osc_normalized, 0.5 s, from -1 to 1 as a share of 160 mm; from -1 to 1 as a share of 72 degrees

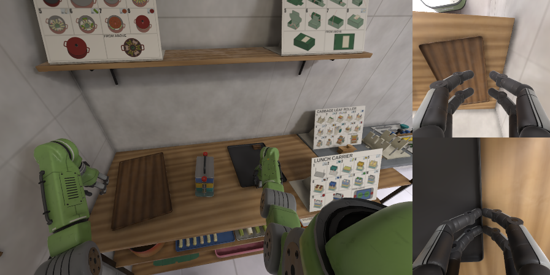R 511 -500 869, -1 1 -100, -98 20 1, 0, tips 19 -5 145, 18 8 146, -18 8 146, -18 -5 146. L 592 289 1110, 17 3 -99, 16 99 6, 27, tips 18 21 147, 18 -21 147, -18 -22 147, -18 22 147. Base. Camera 114 -28 1684, 72 -25 -65, -32 -95 0

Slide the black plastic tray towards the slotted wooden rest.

[0.142, -0.073, 0.004, 0.000, 0.000, 0.000, 1.00, 0.000, 0.000, 0.000, 0.000, 0.000, 0.000, 0.000, 0.000, 0.000, 0.000, 0.000, 0.000, 0.000, 0.000, 0.000, 0.000, 0.000, 0.000, 0.57, 0.000, 0.000, 0.000, 0.000, 0.000, 0.000, 0.000, 0.000, 0.000, 0.000, 0.000, 0.000, 0.000, 0.000, 0.000]
